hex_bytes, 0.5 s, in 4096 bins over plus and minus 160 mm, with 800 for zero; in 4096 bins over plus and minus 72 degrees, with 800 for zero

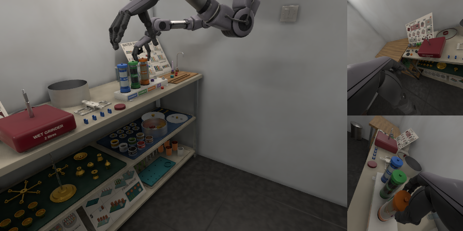R -197 235 1329, 1 100 -1, -92 0 -39, 52, tips 15 13 124, 23 80 125, 5 80 125, -12 42 56, -28 39 51. L -112 68 651, 0 100 0, 94 0 35, 96, tips 15 12 123, 26 -105 124, 5 -106 125, -16 -106 122, -40 -102 103. Base. Camera 1252, -1 42 91, 100 3 0

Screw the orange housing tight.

8008008007FE804E2A9D07ED7FD7FC8008008008008008007FF80C7F47FD80C801800800800800800800000800800800800800800800800800800800800800800800800800800
